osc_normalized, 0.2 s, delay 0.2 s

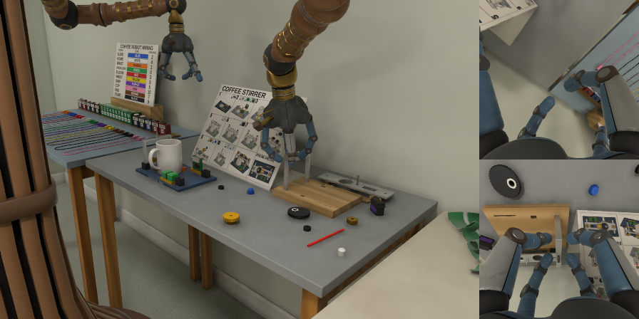R 550 -343 123, 27 5 -96, 67 71 23, 43, tips 0 -31 178, 31 0 179, 0 32 179, -31 0 179. L 636 305 270, 0 0 -100, -100 6 0, 30, tips 0 25 163, 146 0 158, 0 -25 163, -143 0 160. Base. Camera -281 -1000 452, 66 68 -31, 72 -69 1

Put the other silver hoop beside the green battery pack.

[0.000, 0.001, -0.012, -0.004, -0.003, 0.001, 0.68, 0.000, 0.015, 0.000, -0.017, 0.000, 0.001, 0.000, -0.016, 0.000, 0.017, 0.000, 0.001, 0.000, 0.000, 0.000, 0.000, 0.000, 0.000, 0.69, 0.000, 0.000, 0.000, 0.000, 0.000, 0.000, 0.000, 0.000, 0.000, 0.000, 0.000, 0.000, 0.000, 0.000, 0.000]
